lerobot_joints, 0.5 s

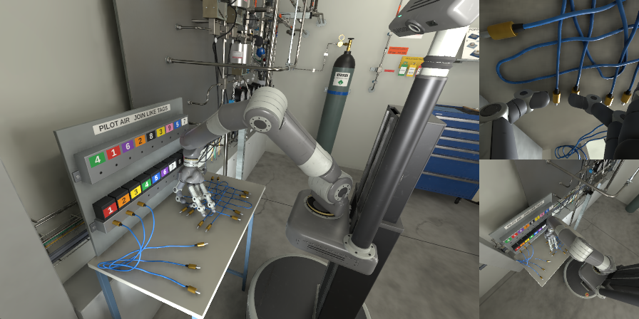R joints -47 43 -52 102 -102 -79 3, 583 162 753, -7 29 -95, -98 16 12, 28, tips 0 -27 158, 30 124 158, 0 24 160, -30 124 158. Torso joints 561. Camera 97 750 1353, 36 -82 -45, -90 -43 6
{"j1.pos": -46.8, "j2.pos": 43.0, "j3.pos": -51.9, "j4.pos": 101.9, "j5.pos": -101.6, "j6.pos": -79.1, "j7.pos": 3.3, "grip.pos": 18, "thumb_x.pos": 0.0, "thumb_y.pos": -27.0, "thumb_z.pos": 158.1, "index_x.pos": 30.3, "index_y.pos": 123.5, "index_z.pos": 158.1, "middle_x.pos": 0.0, "middle_y.pos": 24.0, "middle_z.pos": 159.7, "ring_x.pos": -30.3, "ring_y.pos": 124.1, "ring_z.pos": 157.6, "t1.pos": 561.3}

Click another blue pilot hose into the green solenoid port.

{"j1.pos": -46.1, "j2.pos": 44.5, "j3.pos": -50.9, "j4.pos": 102.1, "j5.pos": -100.6, "j6.pos": -77.7, "j7.pos": 1.7, "grip.pos": 9, "thumb_x.pos": 0.0, "thumb_y.pos": -20.8, "thumb_z.pos": 158.2, "index_x.pos": 30.3, "index_y.pos": 124.9, "index_z.pos": 157.2, "middle_x.pos": 0.0, "middle_y.pos": 16.0, "middle_z.pos": 159.7, "ring_x.pos": -30.3, "ring_y.pos": 125.0, "ring_z.pos": 157.0, "t1.pos": 561.3}
